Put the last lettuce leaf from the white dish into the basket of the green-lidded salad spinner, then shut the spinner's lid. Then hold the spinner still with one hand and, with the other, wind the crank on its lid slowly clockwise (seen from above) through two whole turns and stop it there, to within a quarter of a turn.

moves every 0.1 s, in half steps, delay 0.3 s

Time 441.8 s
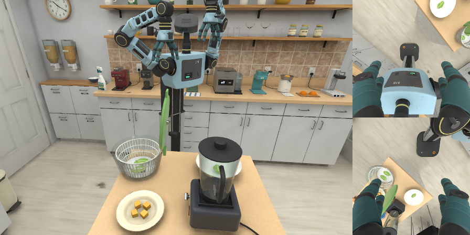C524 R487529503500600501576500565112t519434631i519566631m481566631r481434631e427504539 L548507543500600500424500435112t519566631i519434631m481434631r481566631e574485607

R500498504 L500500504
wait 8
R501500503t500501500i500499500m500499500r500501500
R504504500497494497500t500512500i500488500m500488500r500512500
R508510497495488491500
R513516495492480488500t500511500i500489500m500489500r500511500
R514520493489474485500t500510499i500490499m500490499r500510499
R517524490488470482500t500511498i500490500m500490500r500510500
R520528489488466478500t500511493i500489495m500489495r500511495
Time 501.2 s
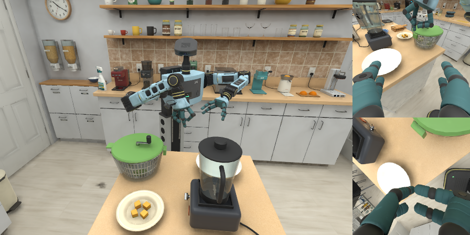C524 R513603456521594474442534574000t501501633i519513605m481512605r481487606e439588494 L555605498440542432425500566112t518566631i519434631m481434631r481566631e629576600

R500500504
Rt501496501i500502503m500502503r500498503
Rt505480505i500512515m500512515r500488515
Rt510459505i500532525m500532525r500468525
Rt514445499i500544523m500544523r500456523
Rt511455495i500539513m500540513r500461513
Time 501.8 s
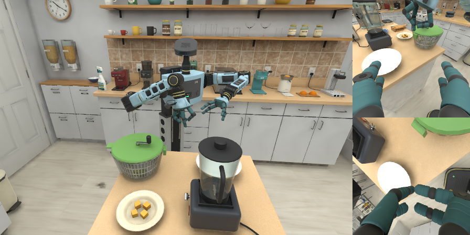C524 R513603456522594474442534574003t503495634i519515609m481515609r481485609e439588494 L555605498440542432425500567112t518566631i519434631m481434631r481566631e629576600

Rt506470493i500525504m500525504
Rt504486495i500515499m500515499r500485499
hold
hold
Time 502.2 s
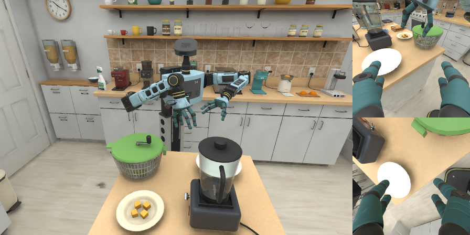C524 R513603456522594474442534574102t516440633i519558632m481558632r481442632e439588494 L555605498440542432425500567112t518566631i519434631m481434631r481566631e629576600

hold
Ri500501500m500501500
hold
hold
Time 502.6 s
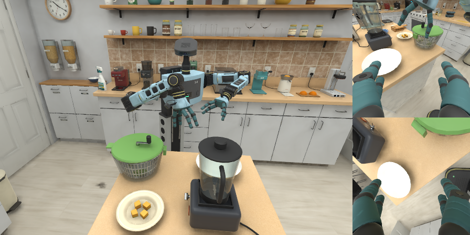C524 R513603456522594474442534574112t518434631i519565631m481565631r481434631e439588494 L555605498440542432425500567112t518566631i519434631m481434631r481566631e629576600

hold
hold
hold
hold
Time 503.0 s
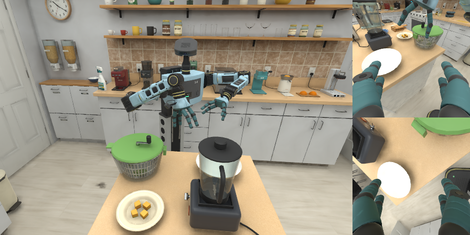C524 R513603456522594474442534574112t518434631i519566631m481566631r481434631e439588494 L555605498440542432425500567112t518566631i519434631m481434631r481566631e629576600

hold
hold
hold
hold
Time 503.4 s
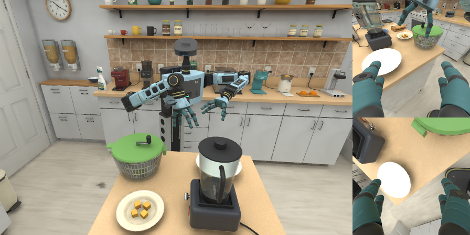C524 R513603456522594474442534574112t518434631i519566631m481566631r481434631e439588494 L555605498440542432425500567112t518566631i519434631m481434631r481566631e629576600

done
